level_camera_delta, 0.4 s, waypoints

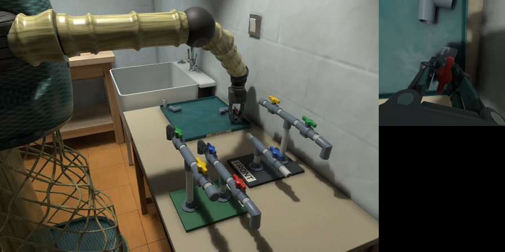R 219 616 1206, -1 100 0, 100 1 -2, 32. Base. Camera 653, -1 48 88, 100 2 0

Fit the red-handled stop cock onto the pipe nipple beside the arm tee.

R493449439501490500468 B500500500
